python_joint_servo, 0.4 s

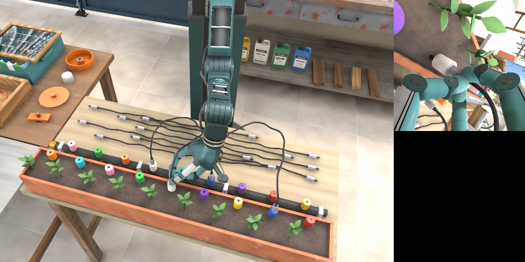R joints 3 31 83 -6 -98 74, 611 -141 155, 31 -71 -63, -4 -67 74, 1, tips 0 3 142, 10 6 151, -10 6 151. Torso joints 716. Base. Camera 1106 -77 982, -63 0 -78, 0 100 0
arm.servo_j([0.053, 0.542, 1.451, -0.098, -1.717, 1.296])
arm.gripper.move(0.001)
arm.move_thumb(0.000, 0.003, 0.142)
arm.move_index(0.010, 0.006, 0.151)
arm.move_middle(-0.010, 0.006, 0.151)
torso.move(0.716)
base.move(0.000, 0.000, 0.000)

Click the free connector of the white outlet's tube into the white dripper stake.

arm.servo_j([0.057, 0.541, 1.417, -0.081, -1.706, 1.297])
arm.gripper.move(0.050)
arm.move_thumb(0.000, 0.023, 0.125)
arm.move_index(-0.034, -0.019, 0.098)
arm.move_middle(0.033, -0.019, 0.099)
torso.move(0.715)
